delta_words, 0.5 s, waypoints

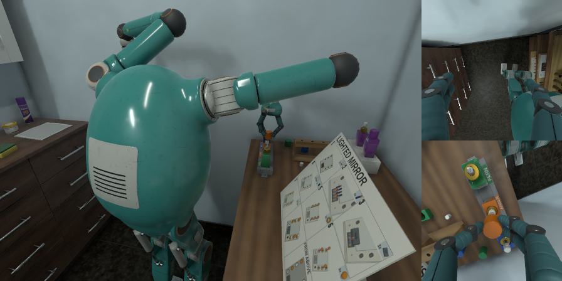R 250 426 918, 0 100 0, -82 0 57, 23, tips 0 -21 145, 12 18 146, -12 20 146. L -375 240 1103, 0 100 0, 91 0 -42, 126, tips 0 75 145, 12 -74 147, -12 -74 147. Base. Camera 559, -1 45 90, 100 3 0

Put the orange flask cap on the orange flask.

R left 5 down 3 near 9 tipleft 1 close 15t500514495i500488496m500488496 B500500500
